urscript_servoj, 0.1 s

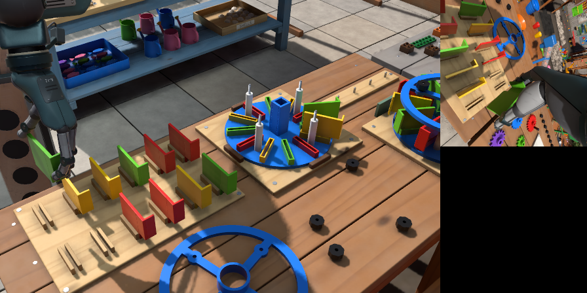R joints 93 32 114 8 -44, 23 -506 186, -42 7 -91, 52 -80 -30, 89, tips 15 -5 125, 21 100 126, 4 97 126. Torso joints 724. Base. Camera 128 -1149 680, 22 74 -64, 96 -29 0
servoj([1.6190, 0.5573, 1.9959, 0.1483, -0.7754])
rq_move(19)
set_thumb([0.015, -0.005, 0.125])
set_index([0.021, 0.100, 0.126])
set_middle([0.004, 0.097, 0.126])
set_torso([0.724])
set_base([0.000, 0.000, 0.0000])

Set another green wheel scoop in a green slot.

servoj([1.5916, 0.5666, 1.9668, 0.1670, -0.7720])
rq_move(58)
set_thumb([0.016, 0.013, 0.128])
set_index([0.021, 0.086, 0.128])
set_middle([0.004, 0.092, 0.126])
set_base([0.000, 0.000, 0.0001])
